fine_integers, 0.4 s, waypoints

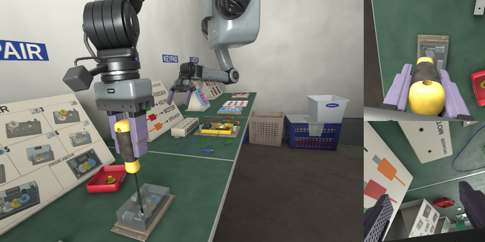R 291 49 160, 35 51 -79, -82 58 0, 94. L 395 701 188, 0 0 -100, 83 -56 0, 36. Base. Camera 309 1042 320, -3 -97 -25, -100 5 -7
29147,4945,16026,-11593,22401,4045,9400,39487,70063,18813,-27724,-14718,26,3569,0,0,0

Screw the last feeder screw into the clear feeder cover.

29131,4909,16011,-11596,22402,4042,9400,39472,69935,18403,-31136,-4116,70,0,4,-11,2
